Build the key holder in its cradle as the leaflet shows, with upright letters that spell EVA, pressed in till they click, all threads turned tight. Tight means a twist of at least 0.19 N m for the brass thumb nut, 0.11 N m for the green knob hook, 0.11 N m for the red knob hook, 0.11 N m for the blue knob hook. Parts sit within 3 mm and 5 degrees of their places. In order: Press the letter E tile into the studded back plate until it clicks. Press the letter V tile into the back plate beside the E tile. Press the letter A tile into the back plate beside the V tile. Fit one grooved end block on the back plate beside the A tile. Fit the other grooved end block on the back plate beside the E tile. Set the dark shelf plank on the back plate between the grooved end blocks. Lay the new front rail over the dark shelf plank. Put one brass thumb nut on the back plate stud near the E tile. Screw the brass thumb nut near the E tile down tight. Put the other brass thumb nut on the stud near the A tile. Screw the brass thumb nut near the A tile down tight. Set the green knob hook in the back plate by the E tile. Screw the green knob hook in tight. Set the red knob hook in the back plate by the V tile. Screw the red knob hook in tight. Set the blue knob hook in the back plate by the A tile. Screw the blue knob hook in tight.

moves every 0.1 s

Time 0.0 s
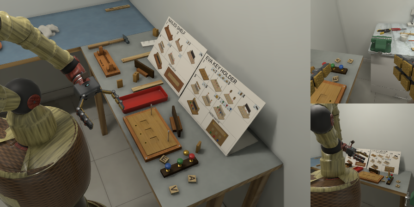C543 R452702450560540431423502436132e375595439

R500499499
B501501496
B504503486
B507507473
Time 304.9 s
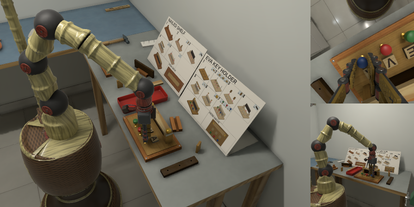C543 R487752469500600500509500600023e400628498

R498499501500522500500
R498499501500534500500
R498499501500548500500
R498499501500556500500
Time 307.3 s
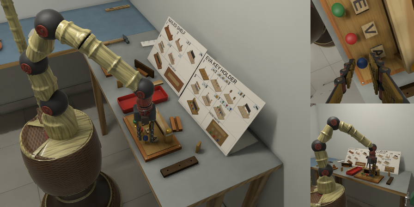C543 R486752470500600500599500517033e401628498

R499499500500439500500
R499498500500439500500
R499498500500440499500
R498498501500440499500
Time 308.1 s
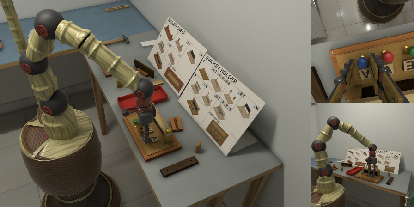C543 R486752470500600500466500594033e401628498

R499498500500439500500
R499498500500439500500
R499498501500440500500
R498498501500440499500
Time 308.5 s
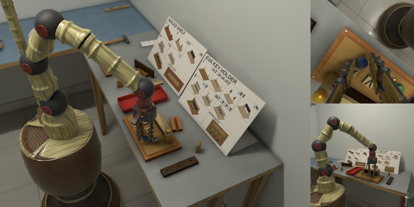C543 R486752470500600500406500534033e401628498

R498499501500440499500
R499498500500440500500
R499498500500440500467
R499498500500439500500
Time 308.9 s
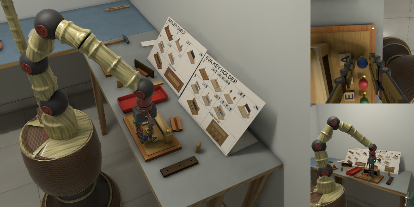C543 R486752470500600500413500450033e401628498

R498499500500443500500
R499499501500464500500
hold
R499498500500498499500
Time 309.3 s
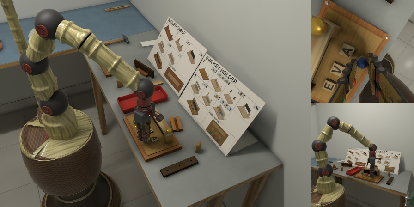C543 R486752470500600500442500418024e401628498

hold
R499498500500500500500
hold
hold
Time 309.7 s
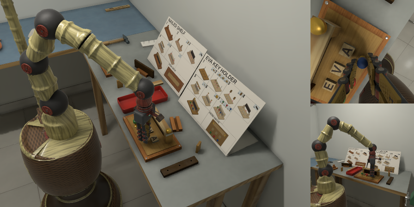C543 R486752470500600500443500418023e401628498

R499498500500524500500
R499498500500549500500
R499498500500560500500
R499498500500560500500
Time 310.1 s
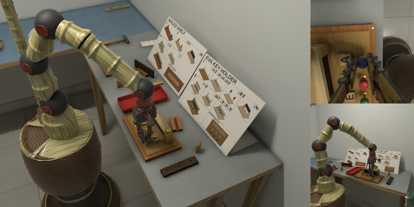C543 R486752470500600500404500471023e401628498

R499498500500560500500
R499498500500560500500
R499498500500560500500
R499498500500561500500
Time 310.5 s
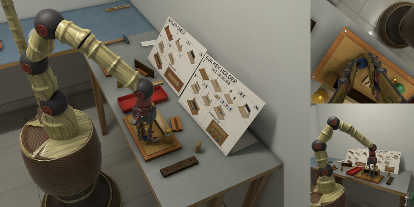C543 R486752470500600500411500545023e401627498

R499498500500561500500
R499498500500560500500
R499498501500560500500
R499498501500561501500
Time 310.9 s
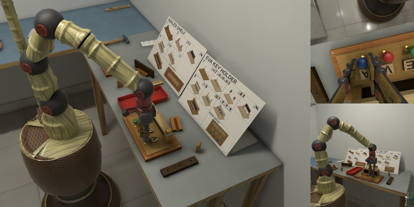C543 R486752470500600500488500599023e401627498

R499498501500561500500
R499498500500560500500
R499498500500560500500
R499498500500558500500
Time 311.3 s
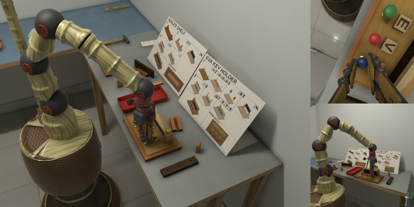C543 R486752470500600500568500573023e401627498

R499498501500544500500
R499498501500530500500
R499498501500522500500
R499498500500520500500
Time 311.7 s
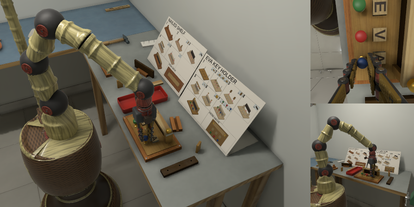C543 R486752470500600500593500536023e401627498

R499498500500520500500
R499498500500522500500
R499498500500536500500
R499498500500551500500
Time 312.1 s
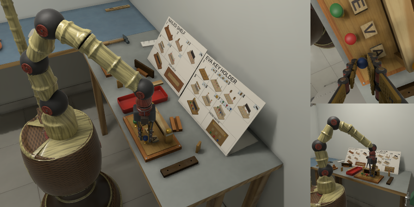C543 R486752470500600500600500493023e401627498

R499498500500558500500
R499498500500560500500
R499498500500561501500
R499498500500561501510
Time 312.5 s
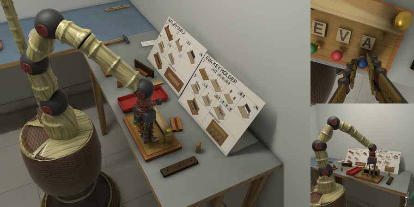C543 R486752470500600500567500426023e401627498

R499498500500560500500
R499498500500552500500
R499498500500512500500
R499498500500468500500
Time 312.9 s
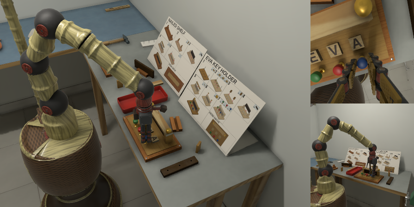C543 R486752469500600500521500402029e401627498

R498498500500444500500
R498499501500440500500
R498499501500440500500
R499499501500439500500
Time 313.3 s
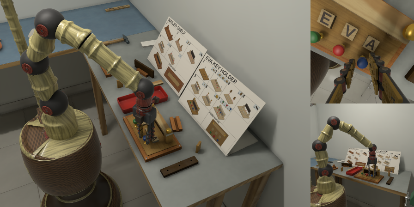C543 R486752470500600500588500453033e401627498

R499498500500439500500
R499498500500440500500
R499498500500440500500
R499499501500440500500
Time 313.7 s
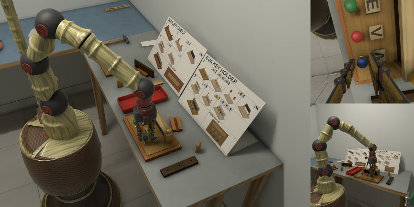C543 R486752469500600500596500527033e401627498

R498499501501440500500
R498499500501439500500
R499498500500439499500
R499498500500440499500
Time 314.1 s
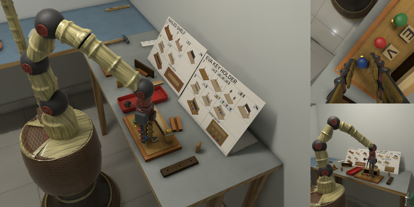C543 R486752470500600500541500591033e401627498

R498498501500440500500
R499499500500440500500
R499499500500440500500
R499499500500440500500
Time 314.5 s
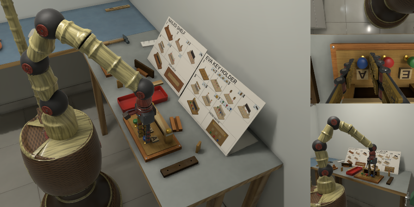C543 R486752470500600500447500585033e401627498

R499498501500439499500
R499498501500439499500
R498498500500440500500
R498499500500440500500
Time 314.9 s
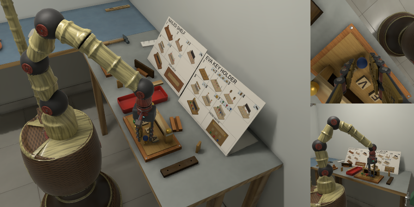C543 R486752470500600500401500513033e401627498

R499499500500440500500
R499498500500440499467
R499498501500440499500
R498498501500443500500
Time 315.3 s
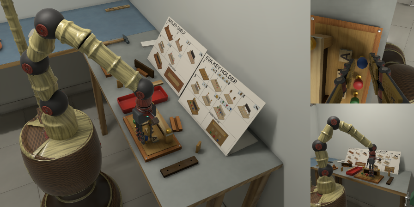C543 R486752470500600500426500433031e401627498

R499499500500464500500
R499498500500486500500
hold
hold
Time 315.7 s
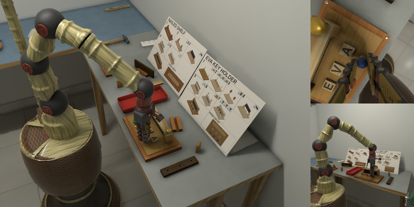C543 R486752470500600500443500418023e401627498

hold
hold
R499499500500524500500
R499499500500548500500
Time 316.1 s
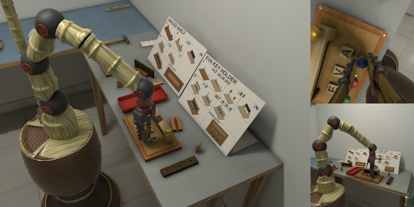C543 R486752470500600500426500433023e401627498

R499499500500560500500
R499499500500560500500
R499499500500560500500
R499499500500558500500
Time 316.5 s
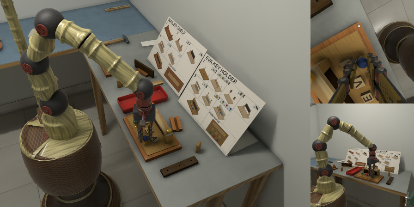C543 R486752470500600500401500513023e401627498

R499499500500545500500
R499499500500530500500
R499499500500521500500
R499499500500520500500
